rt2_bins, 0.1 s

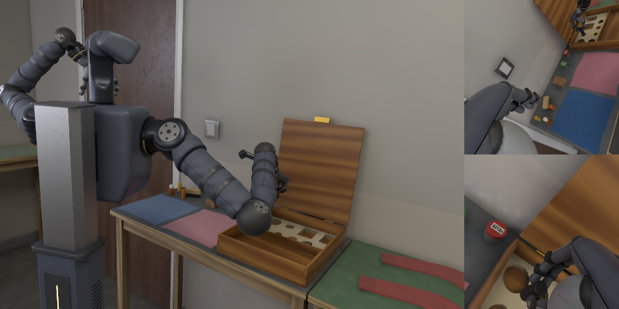R 358 -497 132, 0 0 -100, 93 -38 -1, 12, tips 15 31 124, 24 58 126, 6 59 125, -10 43 56, -22 42 50. L 300 181 483, -1 -4 -100, -47 88 -3, 96, tips 15 12 123, 21 -106 124, 4 -106 125, -13 -107 122, -28 -104 102. Base. Camera -856 -607 564, 95 21 -22, 23 -97 6

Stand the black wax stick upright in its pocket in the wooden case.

0 120 116 128 128 128 128 254 128 128 128 128 128 128 128 128 128 128 128 128 128 128 128 128 128 128 128 128 128 0 128 128 128 128 128 128 128 128 128 128 128 128 128 128 128 128 128 128
